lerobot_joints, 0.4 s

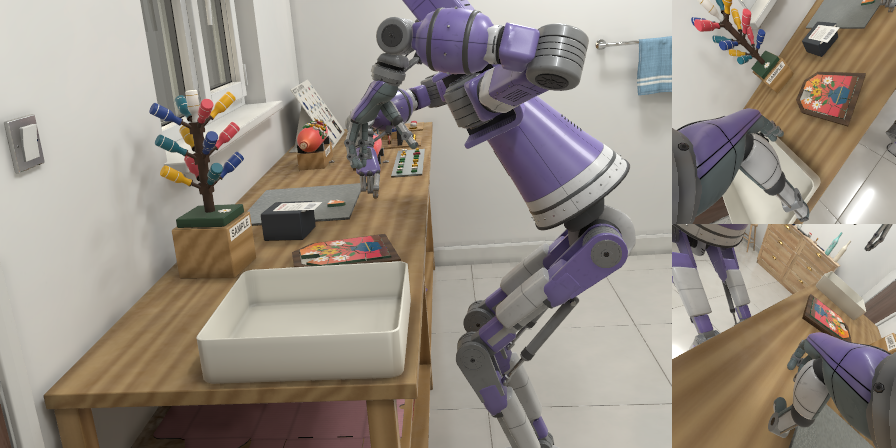R joints 108 63 -88 113 108 -66 -66, 408 -178 48, 3 -8 -100, -31 95 -9, 30, tips 16 16 107, 16 78 108, 6 43 74, -10 40 66. L joints 101 134 -43 134 116 -80 -4, 231 412 285, -27 18 -94, -94 16 30, 96, tips 15 12 123, 21 -106 124, 4 -106 125, -12 -107 122. Torso joints 319. Base. Camera -87 1833 560, 28 -92 -27, -96 -26 -11
{"right_j1.pos": 107.8, "right_j2.pos": 62.9, "right_j3.pos": -88.3, "right_j4.pos": 112.6, "right_j5.pos": 107.9, "right_j6.pos": -65.9, "right_j7.pos": -66.1, "right_grip.pos": 31, "right_thumb_x.pos": 15.9, "right_thumb_y.pos": 15.8, "right_thumb_z.pos": 107.2, "right_index_x.pos": 16.0, "right_index_y.pos": 78.1, "right_index_z.pos": 108.0, "right_middle_x.pos": 6.5, "right_middle_y.pos": 43.5, "right_middle_z.pos": 74.4, "right_ring_x.pos": -9.8, "right_ring_y.pos": 40.2, "right_ring_z.pos": 66.0, "left_j1.pos": 101.0, "left_j2.pos": 133.5, "left_j3.pos": -43.2, "left_j4.pos": 134.3, "left_j5.pos": 116.0, "left_j6.pos": -79.6, "left_j7.pos": -3.6, "left_grip.pos": 100, "left_thumb_x.pos": 15.1, "left_thumb_y.pos": 12.0, "left_thumb_z.pos": 123.1, "left_index_x.pos": 21.1, "left_index_y.pos": -105.7, "left_index_z.pos": 124.2, "left_middle_x.pos": 4.0, "left_middle_y.pos": -106.2, "left_middle_z.pos": 125.3, "left_ring_x.pos": -12.5, "left_ring_y.pos": -106.9, "left_ring_z.pos": 121.5, "t1.pos": 319.3, "forward.pos": 0.0, "left.pos": 0.0, "turn_left.pos": 0.0}

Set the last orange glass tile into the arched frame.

{"right_j1.pos": 109.5, "right_j2.pos": 52.7, "right_j3.pos": -87.4, "right_j4.pos": 81.5, "right_j5.pos": 114.6, "right_j6.pos": -74.5, "right_j7.pos": -83.3, "right_grip.pos": 32, "right_thumb_x.pos": 15.6, "right_thumb_y.pos": 16.1, "right_thumb_z.pos": 107.2, "right_index_x.pos": 16.0, "right_index_y.pos": 78.2, "right_index_z.pos": 108.0, "right_middle_x.pos": 6.5, "right_middle_y.pos": 43.5, "right_middle_z.pos": 74.2, "right_ring_x.pos": -9.8, "right_ring_y.pos": 40.2, "right_ring_z.pos": 66.1, "left_j1.pos": 101.0, "left_j2.pos": 133.5, "left_j3.pos": -43.1, "left_j4.pos": 134.3, "left_j5.pos": 116.1, "left_j6.pos": -79.7, "left_j7.pos": -3.6, "left_grip.pos": 100, "left_thumb_x.pos": 15.1, "left_thumb_y.pos": 12.0, "left_thumb_z.pos": 123.1, "left_index_x.pos": 21.1, "left_index_y.pos": -105.7, "left_index_z.pos": 124.2, "left_middle_x.pos": 4.0, "left_middle_y.pos": -106.2, "left_middle_z.pos": 125.3, "left_ring_x.pos": -12.5, "left_ring_y.pos": -106.9, "left_ring_z.pos": 121.5, "t1.pos": 318.9, "forward.pos": 0.1, "left.pos": -0.1, "turn_left.pos": 0.0}
